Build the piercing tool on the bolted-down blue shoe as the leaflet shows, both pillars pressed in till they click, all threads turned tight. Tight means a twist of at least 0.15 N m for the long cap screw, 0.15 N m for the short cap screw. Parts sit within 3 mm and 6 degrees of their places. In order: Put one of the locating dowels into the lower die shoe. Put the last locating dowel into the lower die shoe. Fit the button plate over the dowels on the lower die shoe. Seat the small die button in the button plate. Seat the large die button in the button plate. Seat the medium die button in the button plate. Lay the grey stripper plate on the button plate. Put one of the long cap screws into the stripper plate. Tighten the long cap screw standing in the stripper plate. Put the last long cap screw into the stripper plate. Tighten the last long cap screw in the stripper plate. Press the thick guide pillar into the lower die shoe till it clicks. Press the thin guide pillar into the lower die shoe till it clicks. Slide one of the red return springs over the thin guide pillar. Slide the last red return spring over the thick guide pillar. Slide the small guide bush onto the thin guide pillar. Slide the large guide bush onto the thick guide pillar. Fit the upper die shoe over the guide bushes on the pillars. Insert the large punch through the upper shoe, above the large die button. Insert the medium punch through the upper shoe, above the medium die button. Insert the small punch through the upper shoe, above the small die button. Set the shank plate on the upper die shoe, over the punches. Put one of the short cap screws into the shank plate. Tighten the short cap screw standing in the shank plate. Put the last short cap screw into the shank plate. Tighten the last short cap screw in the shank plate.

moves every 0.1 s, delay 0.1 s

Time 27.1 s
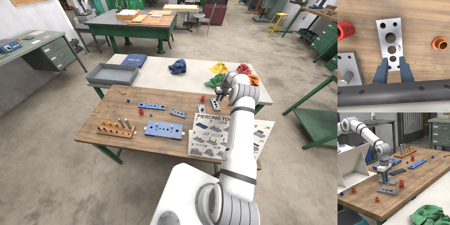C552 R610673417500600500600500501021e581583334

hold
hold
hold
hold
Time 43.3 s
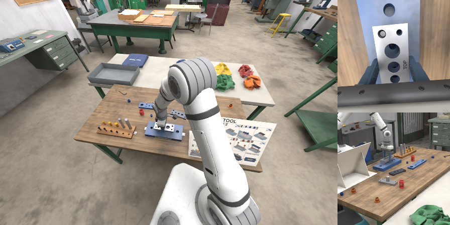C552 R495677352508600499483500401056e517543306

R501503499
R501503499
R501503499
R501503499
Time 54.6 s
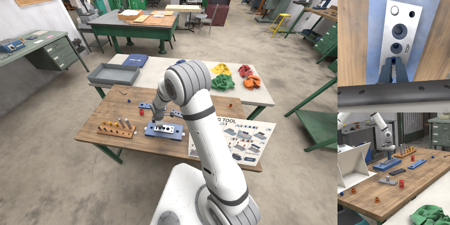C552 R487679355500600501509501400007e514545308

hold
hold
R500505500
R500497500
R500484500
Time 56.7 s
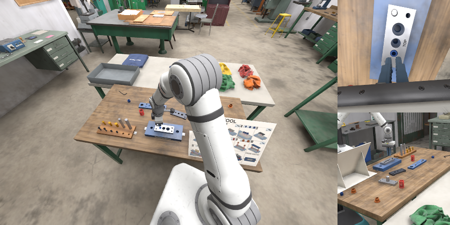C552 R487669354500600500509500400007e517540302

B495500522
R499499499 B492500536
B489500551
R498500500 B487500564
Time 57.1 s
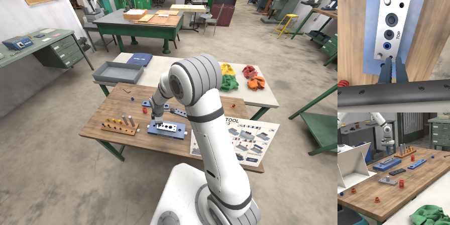C552 R487669354500600500509500400007e517540302

R498500499500499500500 B485500576
B483501588
B482501599
B482501608
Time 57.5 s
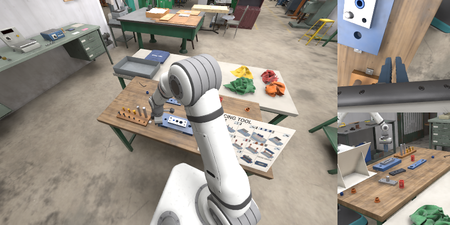C552 R486669354500600500510500400007e517540302

R499501499 B481501615
B480502620
B480502623
B481503622
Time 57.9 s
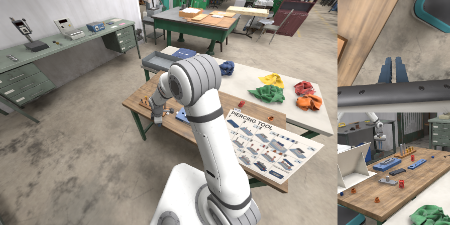C552 R486669354500600500510500400007e517540302

R500500501 B481503619
B482503616
B484504608
B485504600
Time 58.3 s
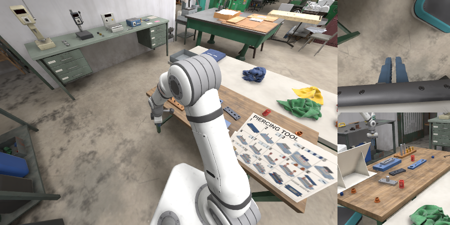C552 R486669354500600500510500400007e517540302

R501501501 B486503589
B490504576
R501500501 B494506561
B495504540
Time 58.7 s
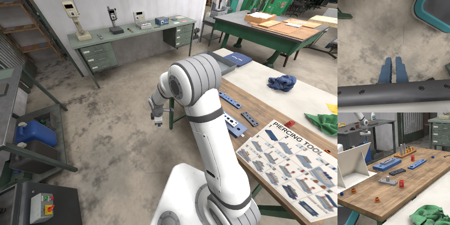C552 R487669354500600500510500400007e518540301

hold
R501498499 B502504518
B509504516
R501501501 B517504517
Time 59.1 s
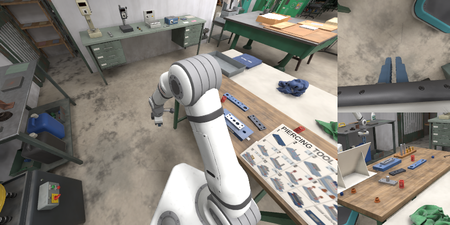C552 R487669354500600500510500400007e517540302

R502500500500501500500 B525504518
B532503517
B538503519
R500499500 B543503524
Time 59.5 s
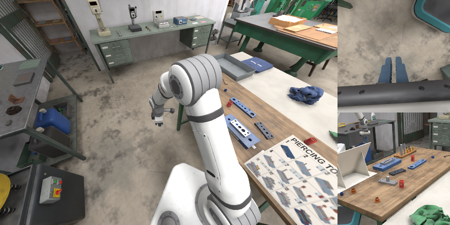C552 R487669354500600500509500400007e517540302

B547503528
B550503532
R500501500 B552503535
B553504538
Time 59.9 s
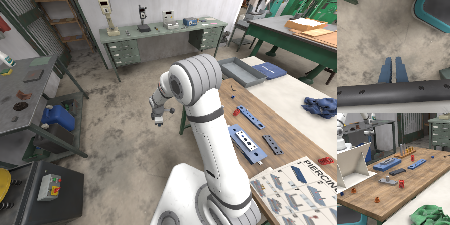C552 R487669354500600500509500400007e517540302

B551504537
B549504535
B546505530
B542505525
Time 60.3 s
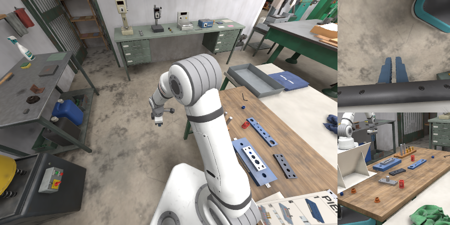C552 R487669354500600500509500400007e517540302

B537505519
B531506512
B525506507
R500500500 B518507501
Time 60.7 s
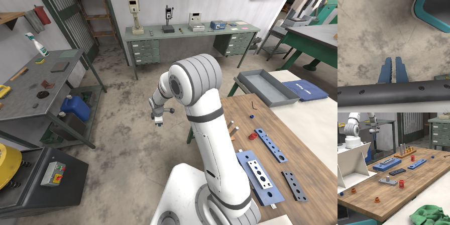C552 R487669354500600500509500400007e517540302

B510507495
hold
hold
hold
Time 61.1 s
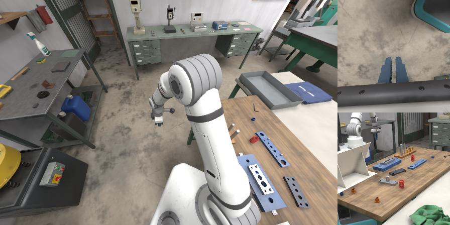C552 R487669354500600500509500400007e517540302

hold
hold
R510500501500500500540 B500500500
R522500503500500500540
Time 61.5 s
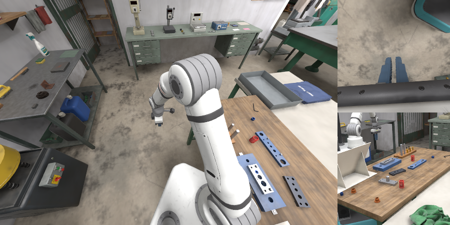C552 R489669354500600500509500400007e518539302

R536500505500500500540
R546500506500500500540
R552500507500500500540
R555501507500500500540
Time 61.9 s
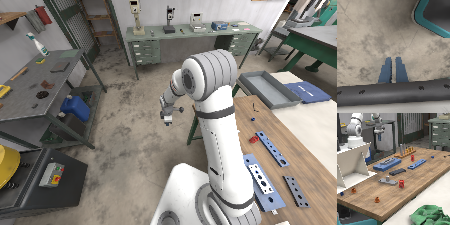C552 R507669357500600500509500400009e528537304

R555501507500500500540
R554500507500500500534
R554500507
R554500507
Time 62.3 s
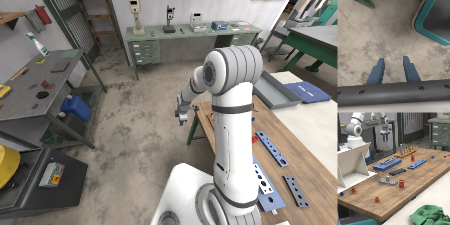C552 R530669360499600500509500400045e540536306

R554500507
R554500507
R554501507
R554501508
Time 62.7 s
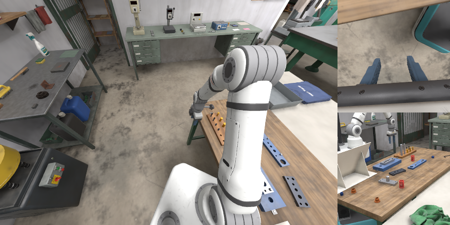C552 R554670363499600500509500400052e553536308

R554501508
R554500507
R554501506
R554500507
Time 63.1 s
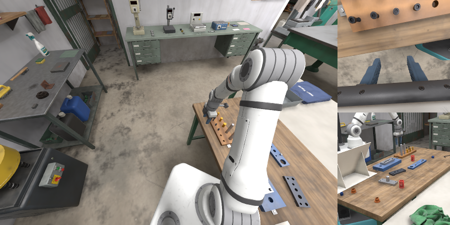C552 R577670366500600500509500400052e565539309

R554501508
R554501508
R554501508
R554500507
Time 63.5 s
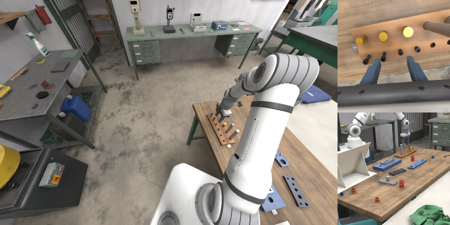C552 R601670369500600500509500400052e578544311

R554500507
R554501507
R554501507
R555501507
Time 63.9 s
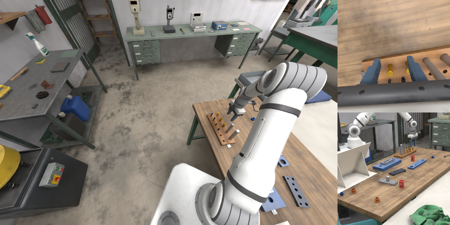C552 R624671372500600500509500400052e590551312

R555501507
R554501508
R554500508
R554501507
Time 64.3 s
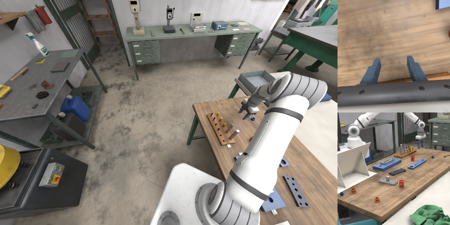C552 R648671375500600500509500400052e602561313

R554504507
R552508507
R546517507
R538524505501500500500
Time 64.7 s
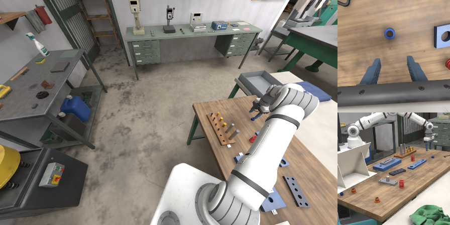C552 R669675378500600500509500400052e613579315

R524524503
R510518502
R502509501
hold
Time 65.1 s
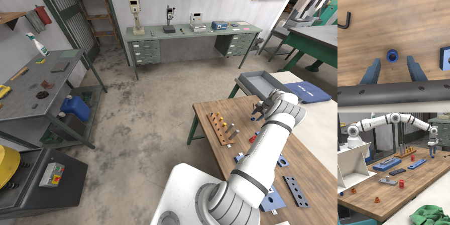C552 R676682379500600500509500400052e617590315

hold
hold
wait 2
R499505501
R499510501
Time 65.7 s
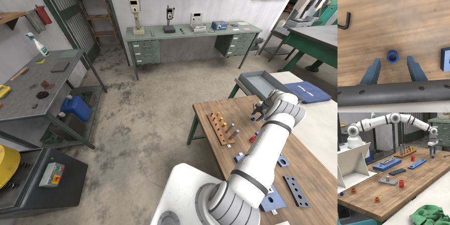C552 R676683379500600500509500400052e617591316

R499511501
R500508501
R500505500
hold
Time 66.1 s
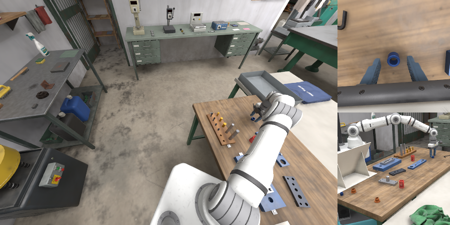C552 R676687380500600500509500400052e618593316

hold
R500499500500500500460
R500499500499500500460
R500500500499500500460
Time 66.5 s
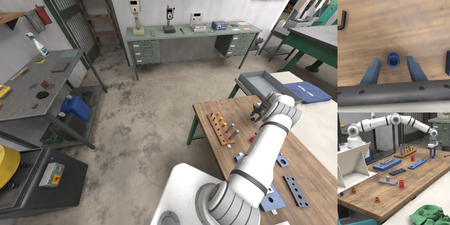C552 R676687380500600500509500400048e618594316

R500500500500500500460
R500499500501500500461
hold
R500500499500500500500
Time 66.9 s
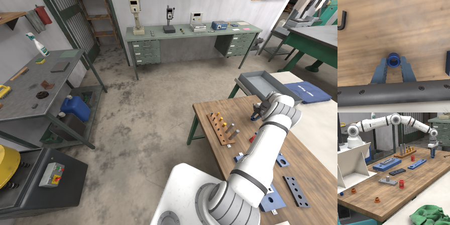C552 R676687380500600500509500400025e618594316

hold
hold
hold
R500490500
R499479499
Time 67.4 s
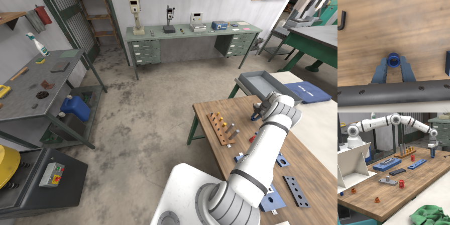C552 R676686380500600500509500400025e617593316

R496468491
R493463482500501500500
R488468468500502500500
R483478457500502500500
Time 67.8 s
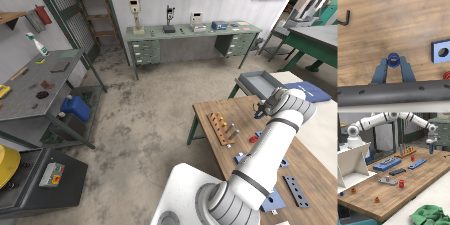C552 R673673372500600500508500400025e615575311

R481488451499502500500
R480493450499502501500
R480497449499502501500
R480497449500502500500
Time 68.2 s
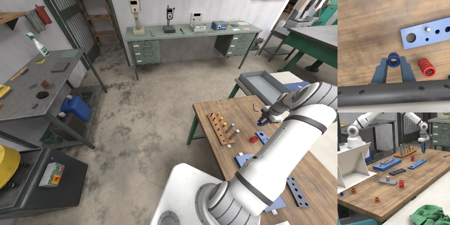C552 R665669351500600500505500400025e610555300

R480497449500503500500
R480497450
R480498450499502501500
R480498449499502501500
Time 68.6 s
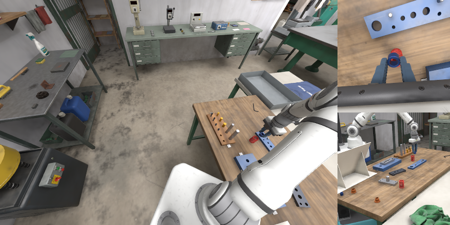C552 R656668329500600500501500400025e606543289

R480498449499502500500
R481498450500502500500
R481498450500502500500
R480497450499502500500
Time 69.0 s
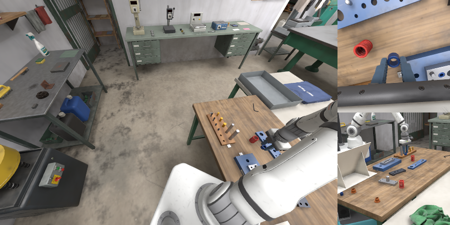C552 R648668308500600501498501400025e602534277

R480497450499502500500
R480498450500502501500
R481499449500502501500
R481499450499503500500
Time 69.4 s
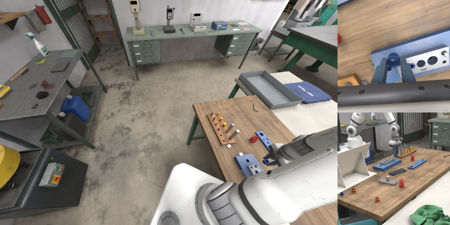C552 R639667286500600501495501400025e598528266

R481502453
R483506458500502500500
R489509471
R494510484
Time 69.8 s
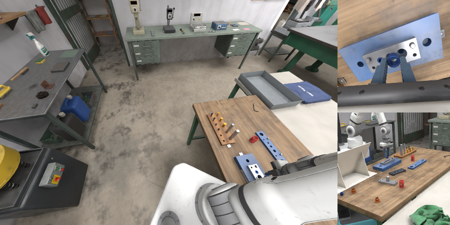C552 R633669269500600501492501400025e597525258

R497507494
R500502499499500500500
R500500500
hold
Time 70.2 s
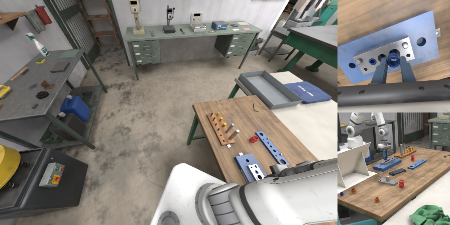C552 R632671267500600500492500400025e599526258

hold
R500502499
R500504499
R501505499
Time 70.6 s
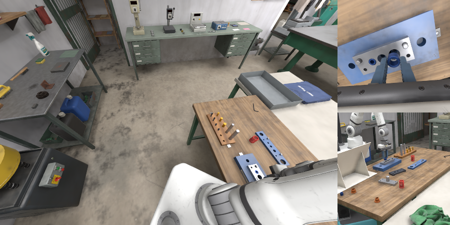C552 R632672267500600500492500400025e600527258

R501505499
R500505499
R500506499
R500506500
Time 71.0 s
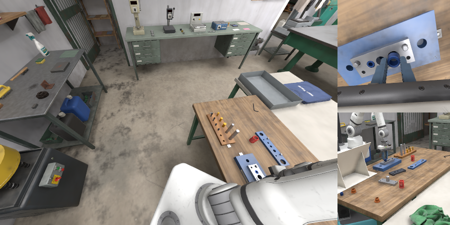C552 R632675266500600500492500400025e602528258

R500506500
R500505500
R500506500
R500508500
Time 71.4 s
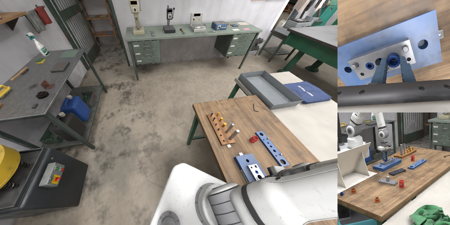C552 R632676266500600500492500400025e604529259

R500509500
R500500500
hold
hold
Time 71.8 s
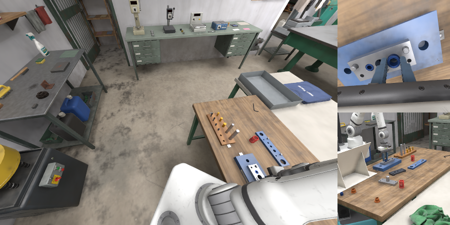C552 R632677266500600500492500400025e604530259

hold
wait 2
R499499500500500500510
hold
R499499500
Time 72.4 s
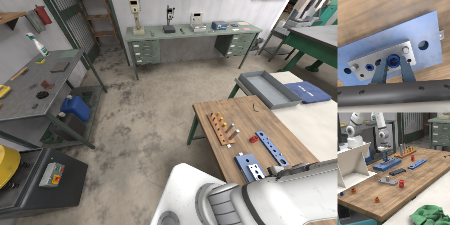C552 R632677266500600500492500400033e604530259

hold
R500499500
R500496500
R500491500
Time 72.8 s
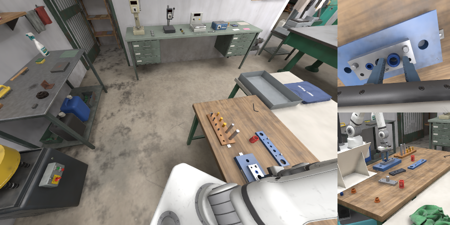C552 R632676266500600500492500400035e603529259

R500492500
hold
hold
R500500500500500500474
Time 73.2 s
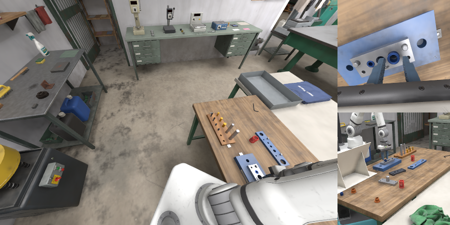C552 R632674266500600500492500400035e601528258

hold
hold
hold
hold
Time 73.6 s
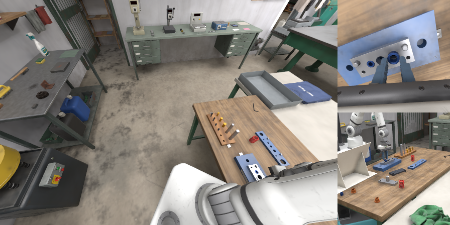C552 R632674266500600500492500400014e601528258

hold
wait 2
R500501500
R500503500
R501505500
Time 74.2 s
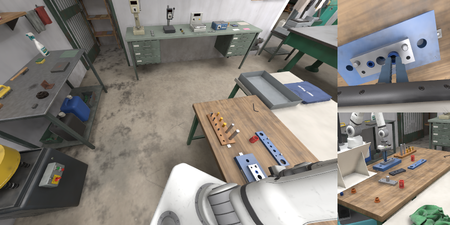C552 R632674266500600500492500400007e602528258

R501506500
R501507500
R501509500
R501511500
